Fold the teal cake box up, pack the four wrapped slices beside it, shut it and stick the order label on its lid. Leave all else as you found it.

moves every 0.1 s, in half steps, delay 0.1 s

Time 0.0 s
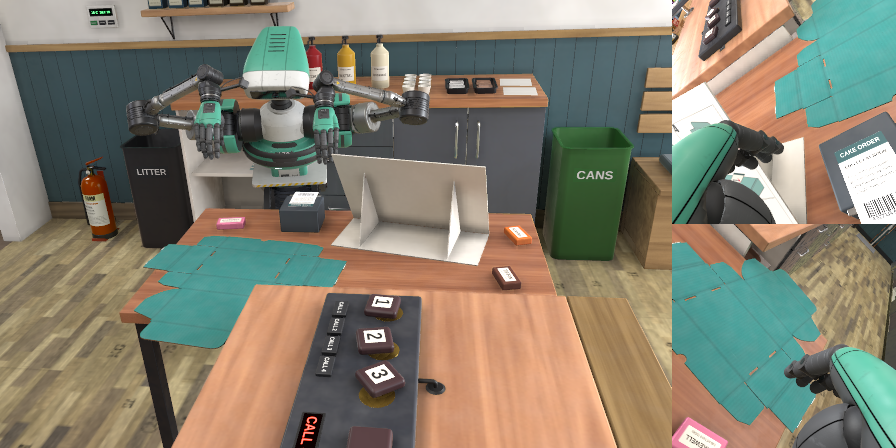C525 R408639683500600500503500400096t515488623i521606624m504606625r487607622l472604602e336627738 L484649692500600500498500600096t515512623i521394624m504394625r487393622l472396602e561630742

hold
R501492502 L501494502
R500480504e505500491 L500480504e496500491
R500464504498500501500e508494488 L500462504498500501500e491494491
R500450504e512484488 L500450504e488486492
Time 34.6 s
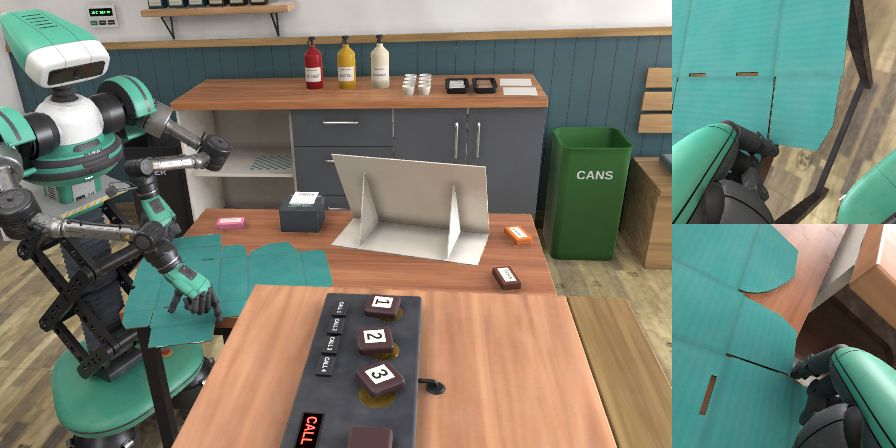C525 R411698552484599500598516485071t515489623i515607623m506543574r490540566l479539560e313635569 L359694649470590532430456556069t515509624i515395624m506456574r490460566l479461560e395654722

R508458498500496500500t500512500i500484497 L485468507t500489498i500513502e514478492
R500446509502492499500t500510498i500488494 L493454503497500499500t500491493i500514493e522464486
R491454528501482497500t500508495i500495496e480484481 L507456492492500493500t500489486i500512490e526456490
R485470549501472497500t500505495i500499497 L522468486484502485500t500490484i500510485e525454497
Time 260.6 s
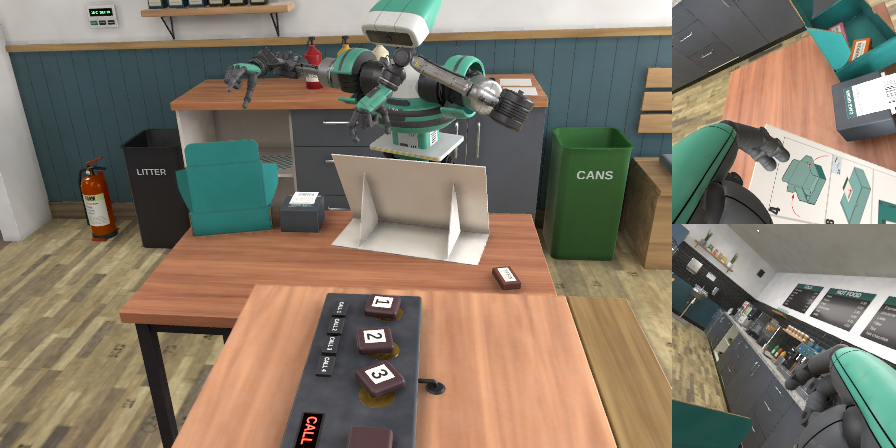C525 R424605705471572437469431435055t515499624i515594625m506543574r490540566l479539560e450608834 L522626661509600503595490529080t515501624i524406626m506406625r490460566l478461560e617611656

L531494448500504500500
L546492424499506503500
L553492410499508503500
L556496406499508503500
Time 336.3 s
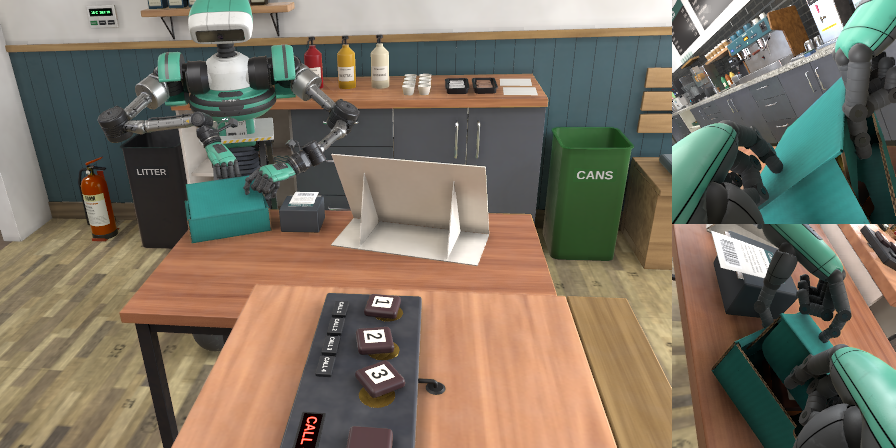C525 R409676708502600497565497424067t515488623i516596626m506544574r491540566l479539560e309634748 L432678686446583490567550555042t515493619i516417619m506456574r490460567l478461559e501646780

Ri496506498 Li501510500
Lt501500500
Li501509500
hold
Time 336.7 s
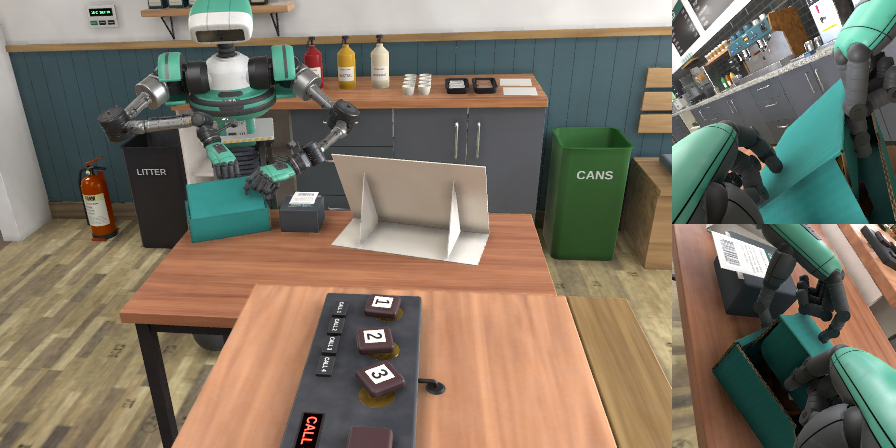C525 R409676708502600497565497424067t515488623i515594626m506544574r491540566l479539560e309634748 L432678686445583490567550555042t515494619i515416619m506456574r490460567l478461559e501646780

Lt501500499i502508500
hold
Li501508501
Ri498508498 Lt500499500i501508501
Li501507501
hold
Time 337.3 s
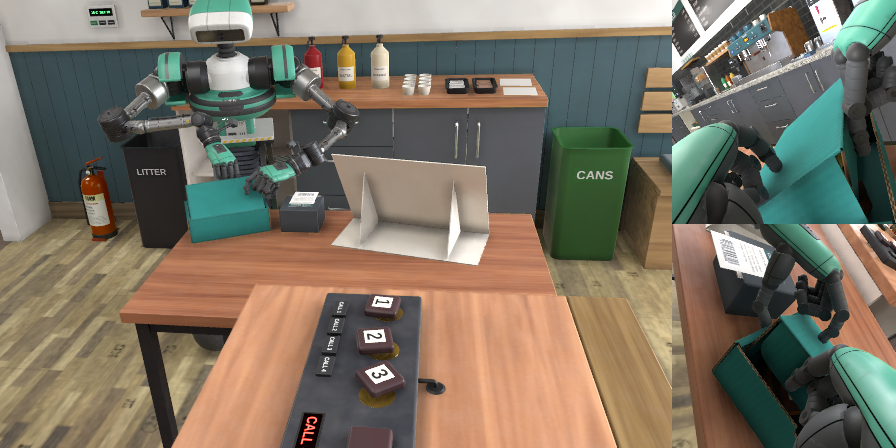C525 R409676708502600497564497424066t515488623i514594626m506544574r491540566l479539560e309634748 L432679686445583490566550555043t515493618i515415619m506456574r490460567l478461559e501646780

Ri499507498
hold
Ri499508498
Ri499509498 Li502507500
hold
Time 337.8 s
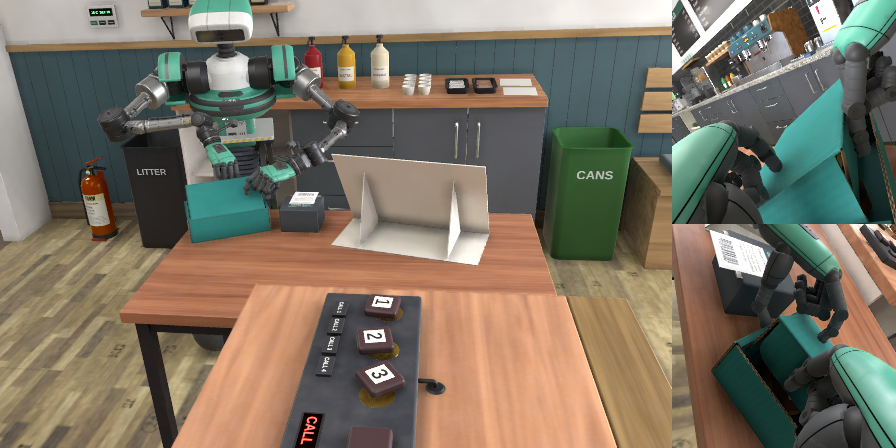C525 R409676708502600497564497423067t515488623i515595626m506544574r491540566l479539560e309634748 L432679686445583490566550555042t515493618i515415619m506456574r490460567l478461559e501646780

Lt500500501
Ri499509497 Li501506501
R494494492497498497500 L493518503506504493500
R476496491494492496500i499510497 L492518502508504490500
R469498494493490494500 L489520501511502486500
R477498502496494495500 L489520501512502483500t500500499
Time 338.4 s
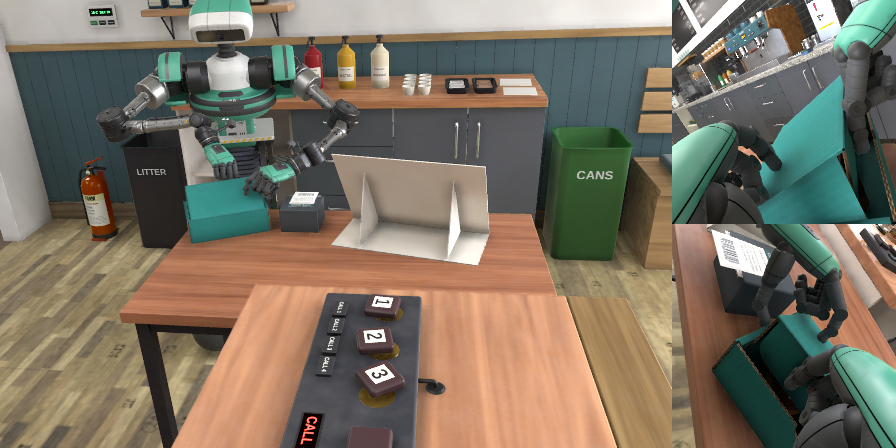C525 R407677707503600496566495425067t515488623i516595626m506544574r491540566l479539560e307634749 L432679686447584492568548556043t515493619i515413620m506456574r490460567l478461559e501645779

R488498512499498498500 L492518502512502483500
R494496520 L496516500513502485500i501506500
R493496528i499507498 L496514500513502485500
R492494530 L495510498512500483500i501503500
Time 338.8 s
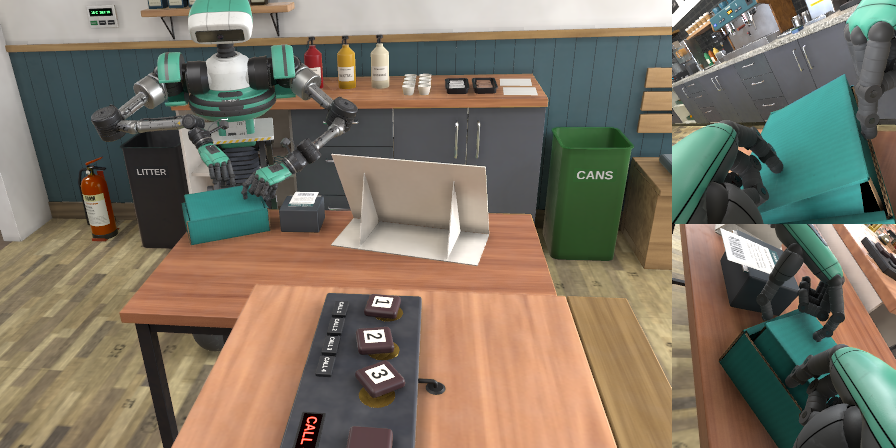C525 R404677710504600495569493427069t515488623i515600625m506544574r491540566l479539560e302634753 L431681686454589499572537559041t515493618i516416620m506456574r490460567l478461559e500642776

R492492530i500502500 L497506497512500483500i500502500
R492488530 L497506499512500483500i499500500
R492486526i501502500 L497506499512500483500i499498500
R493482523 L497508497512500483500
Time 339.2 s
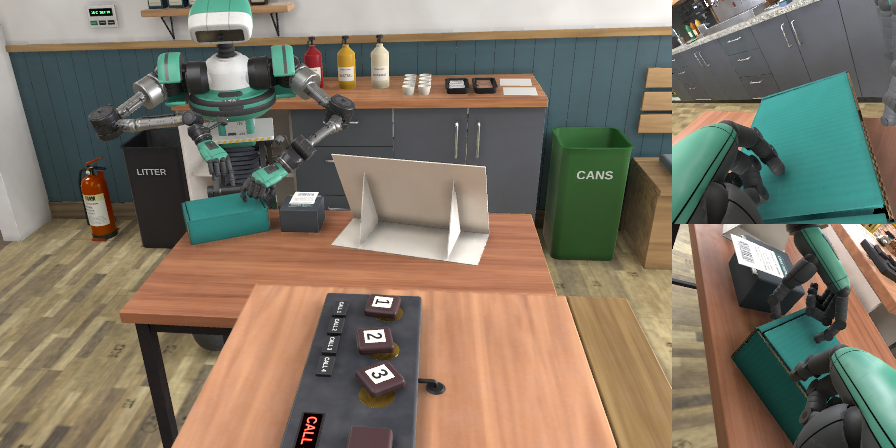C525 R402676717505600494568492427072t515488623i515605624m506544574r491540566l479539560e299634755 L430682686464593507575525561040t515493618i516419619m506456574r490460567l478461559e498639772

R494478520e490484502 L498508496512500483500i499497500
R495476518 L499512498513500485500i499495501
R496482511 L499514498509500487500i498494501
R499492503 L499516498507500492500i498494501
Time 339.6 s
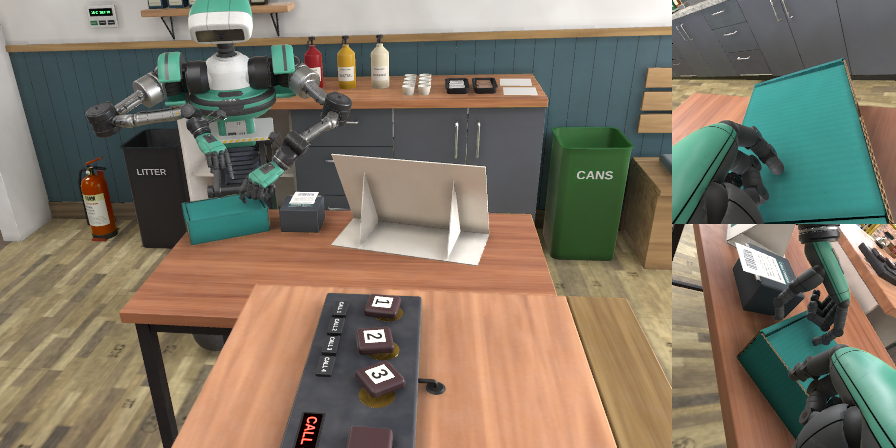C525 R400671721505600494568492427072t515488623i516606624m506544574r491540566l479539560e297632756 L430682686473595514577512562040t515493618i516419618m506456574r490460567l478461559e495635768

Li498493501
Li498492501
Li498491502
Li497490502
Li497489502
R501502493 Li497488502
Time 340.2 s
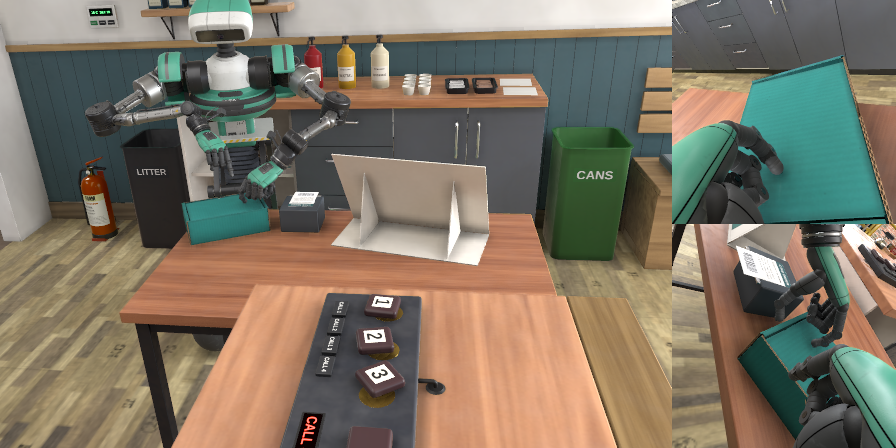C525 R400670722505600494568493427072t515488623i516606624m506544574r491540566l479539560e296631756 L430682686475596516578510562040t515493618i516418618m506456574r490460567l478461559e495634767

Li497487501
Li497487501
Li497486501
hold
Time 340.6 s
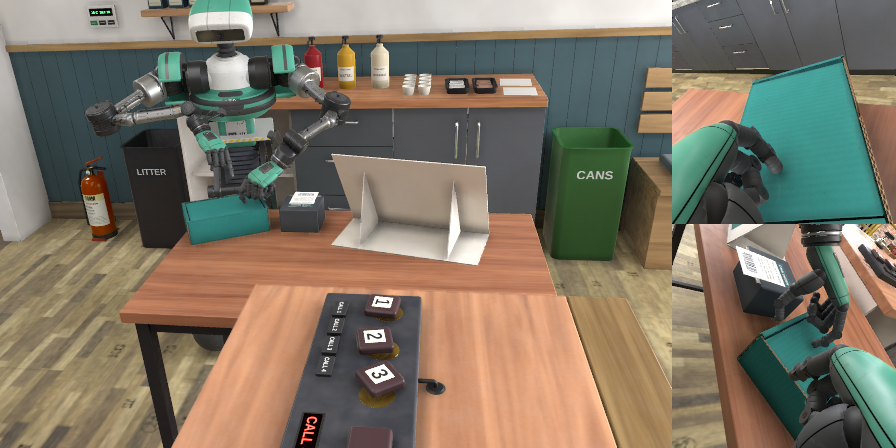C525 R400670722505600494568493427072t515488623i516606624m506544574r491540566l479539560e297631755 L430682686475596516577510562042t515493618i515415619m506456574r490460567l478461559e495634767

R497502495 L499518498i498486501
R481502487 L499500498
R455504474503498501500 L497472499i498489500
R428504463503498503500 L496438502501496497500i499496499e515466500
R410500458503498503500 L502414508497490499500i501508499e528458509
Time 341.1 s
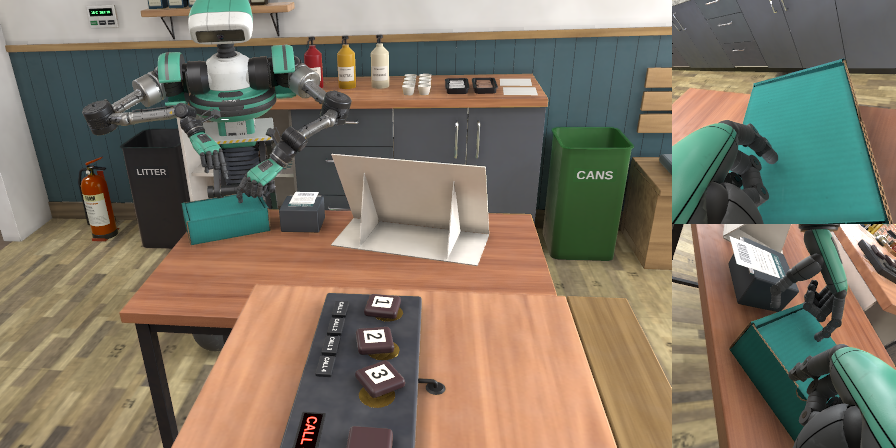C525 R394671718504600496569494428072t515488623i516606624m506544574r491540566l479539560e293630758 L430678685476596517577508563048t515493618i513403620m506456574r490460567l478461559e495633767

R403498456503498503500 L506422517495484503500i502510499e539468522
R401502453504496505500 L508446523494478505500i502509500
R404510445504496505500 L510464526492474506500
R414518436503498503500 L511470528492472506500t499500500
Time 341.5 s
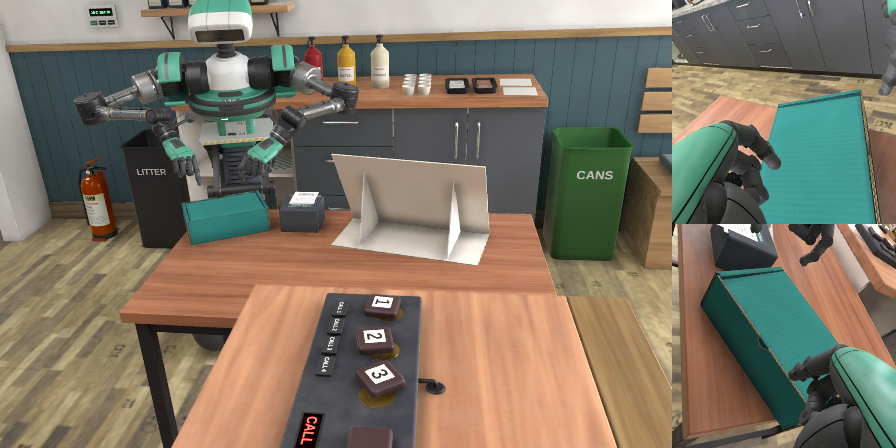C525 R373671707501600498571498429072t515488623i516606624m506544574r491540566l479539560e283624768 L431664689473596509568513572043t515493618i515412619m506456574r490460567l478461559e503627772

R427530432 L515474533489470505500t500500501i500501500
R442536427 L519476536487470506500
R466544441 L521480537485470507500t501500500
R486550465 L525486535485470505500
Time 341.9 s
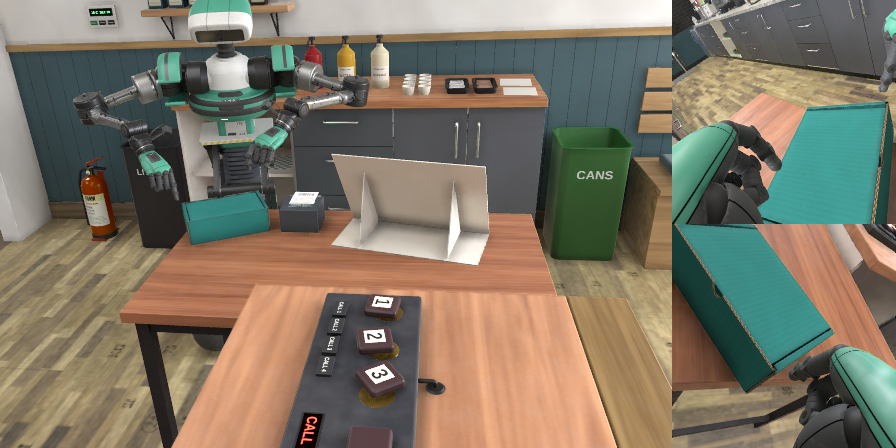C525 R359678692501600500571499430072t515488623i516606624m506544574r491540566l479539560e282624770 L434658695469595494550522584043t515493619i515414619m506456574r490460566l478461559e513624783

R501546488 L527492534485470505500
R511534504e505504496 L528496533482472504500
R517518514 L531500530481474502500
R520506519 L535504528481476502500
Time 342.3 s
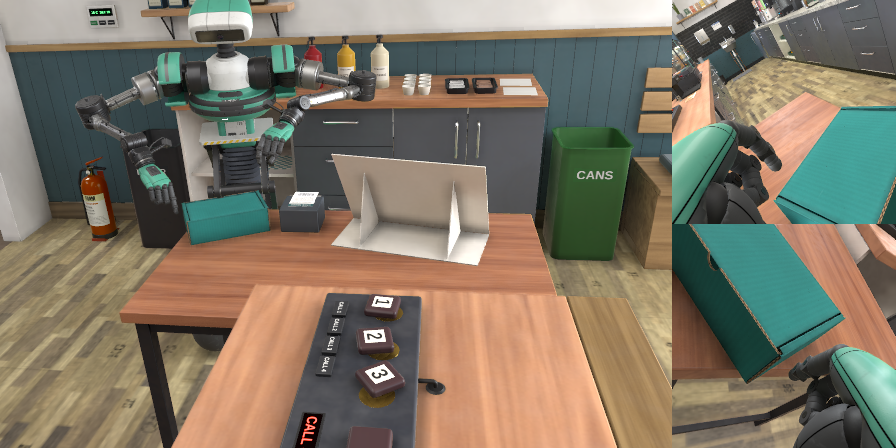C525 R360687690500600500571500430072t515488623i516606624m506544574r491540566l479539560e284627767 L440656702469592475531535589043t516493618i515414619m506456574r490460567l478461559e520622796

R521502521 L536508525481478502500
R520500519 L536510521478480501500
R521500521 L537512518478482499500
R521500521 L538512516475484498500
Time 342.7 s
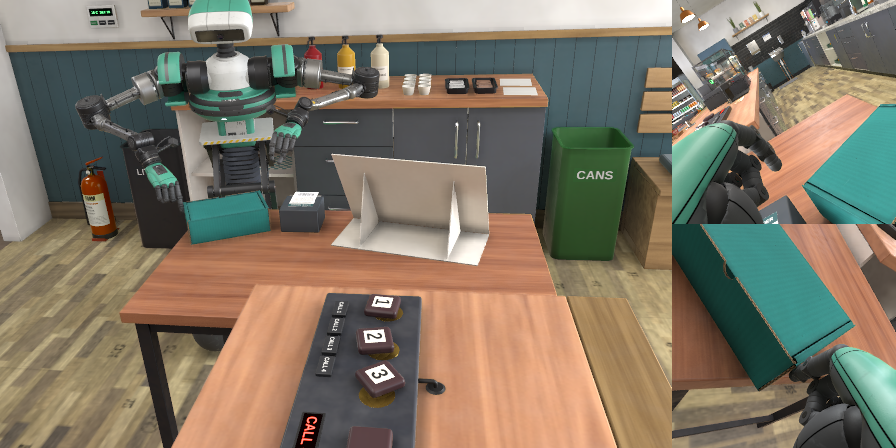C525 R364687694500600499571499429072t515488623i514605624m506544574r491540566l479539560e284627768 L447658707474586457516548586043t516493618i515414619m506456574r490460567l478461559e523622808

R511494519 L541512512475486498500
R497486512 L542514509475488498500
R487468500500502500500 L541514508472488497500
R483452486500506500500 L538512507472490497500
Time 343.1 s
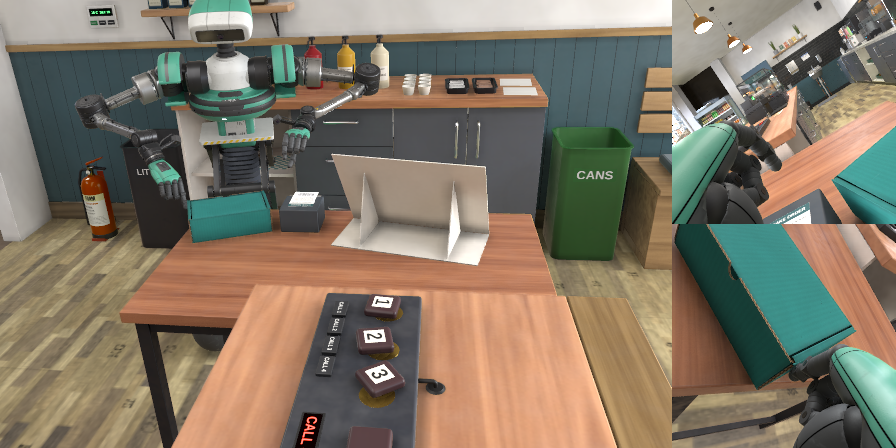C525 R365685698500600499571499429072t515488623i515606624m506544574r491540566l479539560e283627769 L456660709480577439509563577043t516493618i515414619m506456574r490460567l478461559e525621817

R484430470500512500500 L539512504472492497500
R490412458502516499500 L540512501470494496500
R496412458502516499500 L540512501467496495500
R497428464500514500500 L540512501465496496500
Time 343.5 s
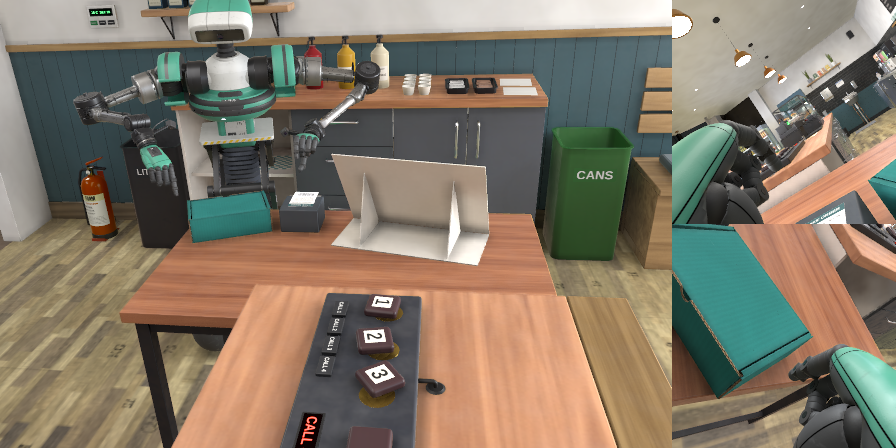C525 R362669691501600500564499423072t515488623i516606624m506544574r491540566l479539560e283624767 L465662709486563423507578563043t516493618i515414619m506456574r490460567l478461559e525620821

R497454479501508502500 L527508501474496496500
R498480492 L509502500
L500498500497500499500
hold
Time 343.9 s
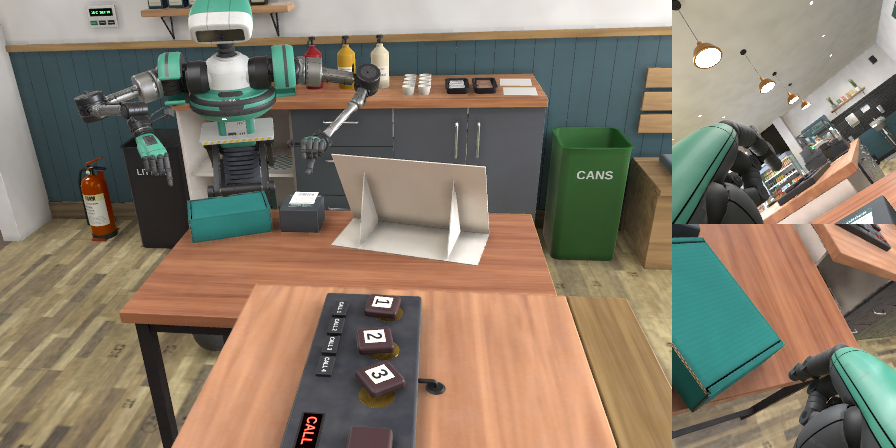C525 R362661687500600500560500420072t515488623i516606624m506544574r491540566l479539560e286622764 L470663709489551415507586551043t516493618i515414619m506456574r490460567l478461559e525622821

L500500500
hold
R500500500
hold
R499500503
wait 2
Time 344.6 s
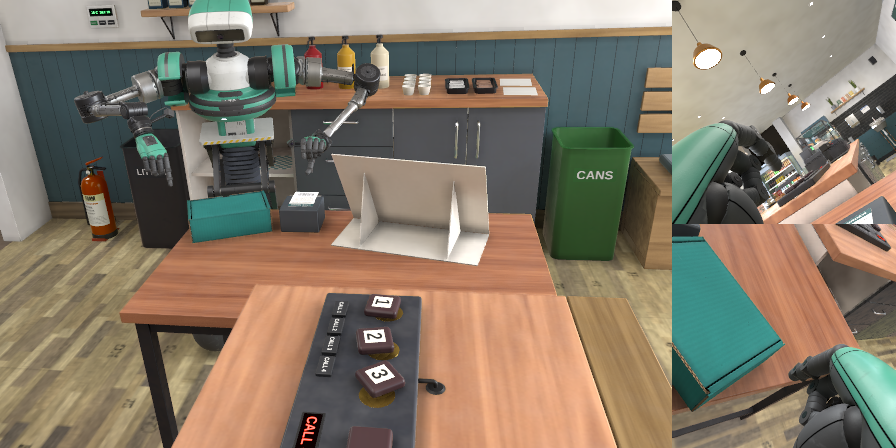C525 R362661687500600500560500420072t515488623i516606624m506544574r491540566l479539560e286622764 L469663709489551415507586551043t516493618i515414619m506456574r490460567l478461559e524622821

hold
Lt500501501i500498501m500500502
Lt500506504i502493505m499498516
Lt501512505i505488505m499485536
Lt499515504i507485504m500454547
Lt499512502i506488501m501441535
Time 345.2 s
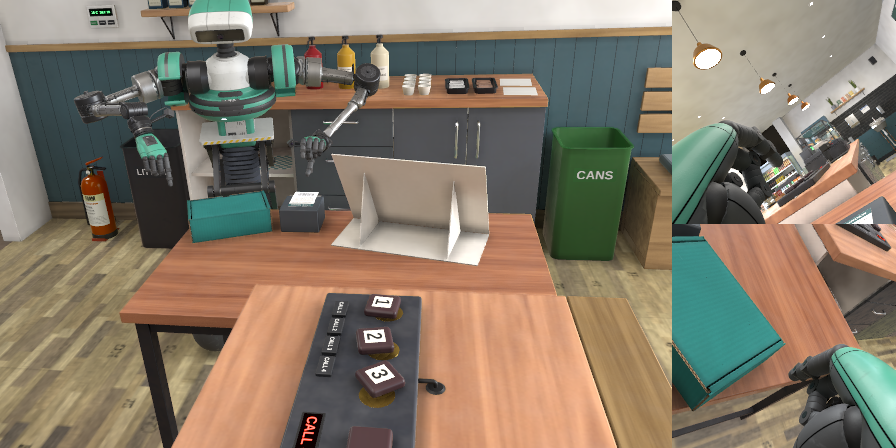C525 R362661687500600500560500420072t515488623i516606624m506544574r491540566l479539560e286622764 L469663709489551415507586551053t516499622i517406624m505455591r490460567l478461559e524622821

Lt502507500i505494499m501456515
Lt500504499m501475501
Li501499500
hold
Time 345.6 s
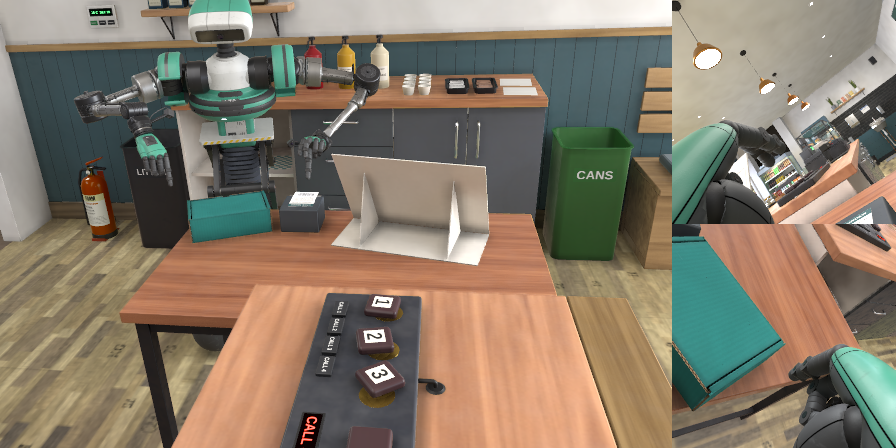C525 R362661687500600500560500420072t515488623i516606624m506544574r491540566l479539560e286622764 L469663709489551415507586551096t516511623i524395624m506399625r490460567l478461559e524622821

Rm500500501
Ri502500500m499501511
Ri505500500m499514534
Ri507500500m499537547
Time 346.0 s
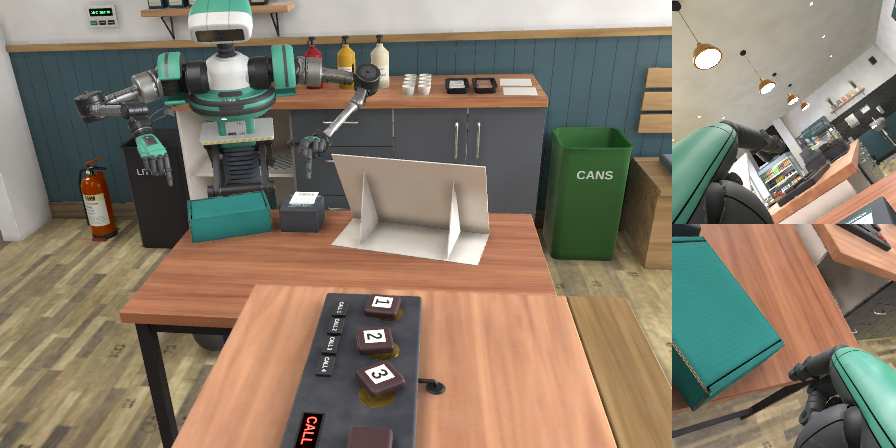C525 R362661687500600500560500420072t515488623i516606624m506544577r491540566l479539560e286622764 L469663709489551415507586551096t515512623i524394624m506394625r490460567l478461559e524622821

Ri506501500m501557538
Rm501545518
Rm501527502
Rm501513499
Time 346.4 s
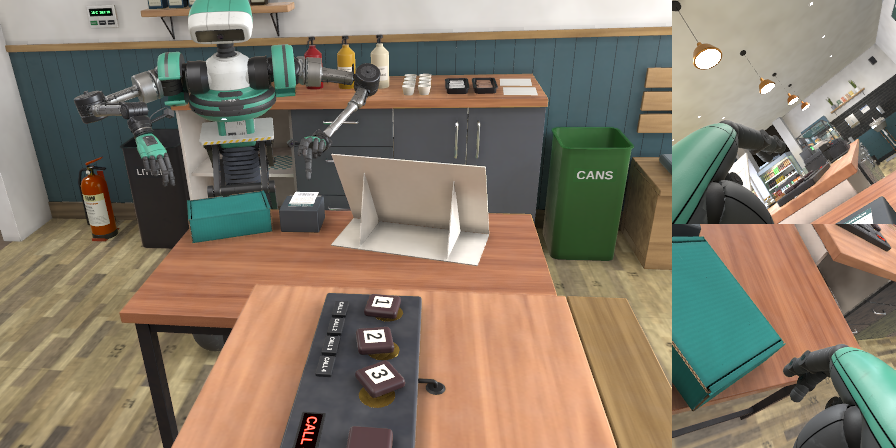C525 R362661687500600500560500420096t515488623i523606624m506594626r491540566l479539560e286622764 L469663709489551415507586551096t515512623i524394624m506394625r490460567l478461559e524622821

Rm500507500
hold
hold
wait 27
Rt500506501i500495501m500498500 L501514502t500493502i500502501m500502501
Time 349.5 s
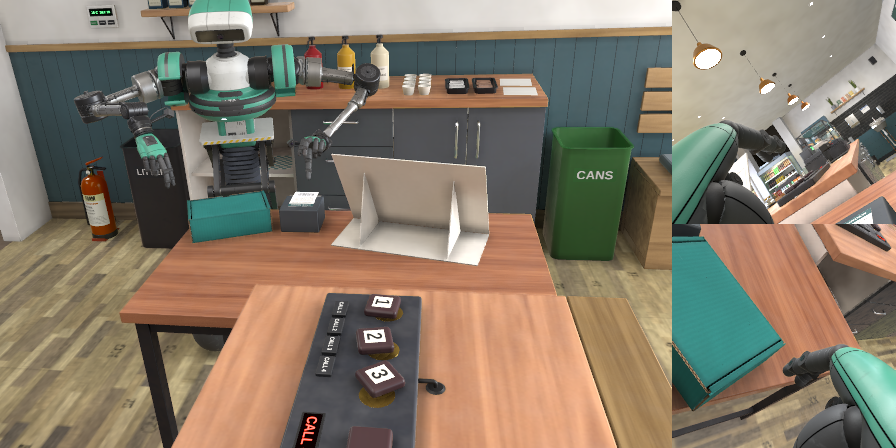C525 R362661687500600500560500420096t515488623i523606624m506606625r491540566l479539560e286622764 L469663709489551415507586551096t515512623i524394624m506394625r490460567l478461559e524622821

Rt500512501i500488501m500492500 L503530501t500487501i500507501m500508500
Rt500516501i500484501m500488500 L503536501t500483501i500511501m500512500
Rt500514500i500487500m500488500 L502536499t500487500i500513500m500511500
Rt500513500i500487500m500488500 L502536499t500488500i500511500m500512500
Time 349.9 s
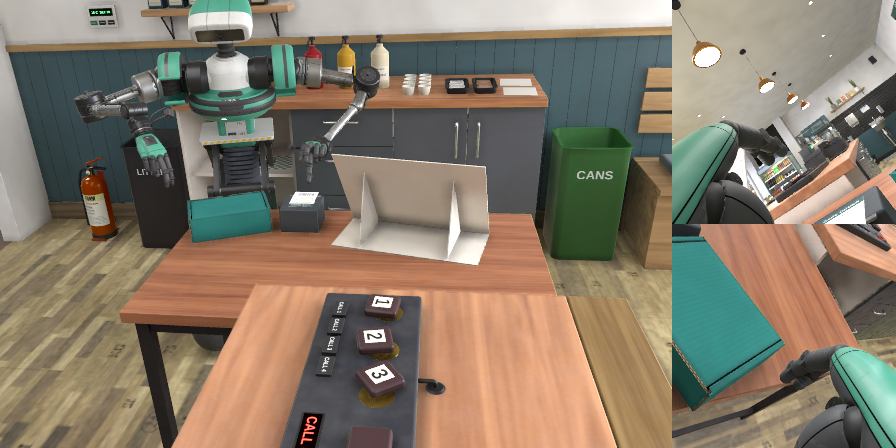C525 R362661687500600500560500420083t515498624i523595625m506599625r491540566l479539560e286622764 L470668709489551415507586551084t515501624i524401626m506401625r490460567l478461559e524625820

Rt500514500i500487500m500488500 L500536500500502500500t500488500i500511500m500512500
Rt500514500i500487500m500488500 L502534499t500488500i500512500m500512500e497514488
Rt500512500i500488500m500488500e498494501 L501532497t500489500i500511500m500512500
R500498500t500510500i500488500m500488500 L500526491t500491500i500512500m500512500
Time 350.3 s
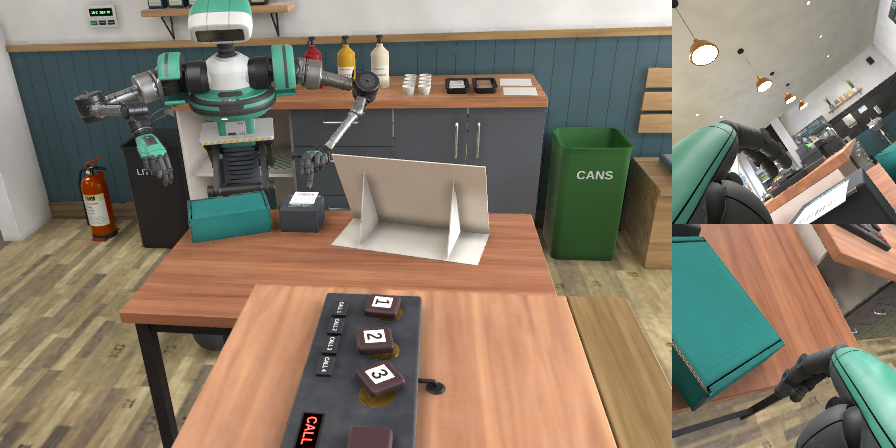C525 R362661687500600500560500420052t515515624i523579625m506584625r491540566l479539560e286622764 L470676709488551415508586551055t515486624i524416626m506416625r490460567l478461559e523629818

Rt500508500i500489500m500488500 L498520486t500491500i500512500m500512500
Rt500508500m500488500 L497516484t500491500i500512500m500512500
Rt500508500i500495500m500489500 L497510484t501494499i500504499m500504499r500500499
Rt500503500i500497500m500495500 L499506483t500501500i500502500m500501500
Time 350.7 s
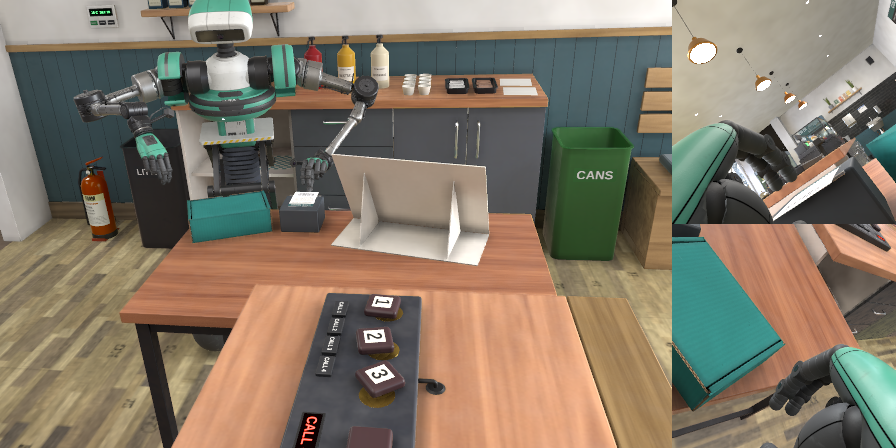C525 R362661687500600500560500420027t515526624i523566625m506569625r491540566l479539560e285621764 L470681706488551415508586550030t515475624i524431626m506430625r490460567l478461559e522633816

Rt500503500m500497500 L497502484t500499500i500502500m500502500
Rt500506498i500496499m500497499r499500499l500500499 L498500486t501490498i499507499m500507499r500500499l501500499
Rt500501500i500499500m500499500r499500500l499500500 L498500486t500499500i500502500m500502500r500500501l501500500
Rt500505499i500498500m500497499 L498500486t500494499i500504499m500503499r499500500
